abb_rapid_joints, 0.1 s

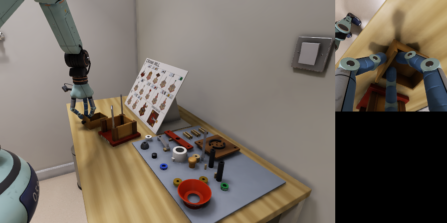R joints -56 42 105 -7 31 47, 270 411 54, -1 -1 -100, 97 26 -1, 19, tips 0 -17 146, 15 8 147, -15 9 146. Torso joints 317. Base. Camera 210 -494 428, 43 81 -39, 89 -46 3
MoveAbsJ [-55.6,42.3,104.9,-7.0,31.0,46.7], vmax, fine, tool0;
g_MoveTo 18.9;
Set_thumb [0.0,-17.3,146.3];
Set_index [15.0,8.4,146.5];
Set_middle [-15.3,9.0,146.5];
Set_torso [316.6];
Set_base [0.0,0.0,0.0];

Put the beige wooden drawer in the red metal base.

MoveAbsJ [-55.1,41.9,105.9,-7.2,30.3,44.7], vmax, fine, tool0;
g_MoveTo 10.2;
Set_thumb [0.0,-13.4,146.3];
Set_index [11.0,6.5,146.5];
Set_middle [-11.5,7.1,146.5];
Set_base [-0.1,0.0,0.0];
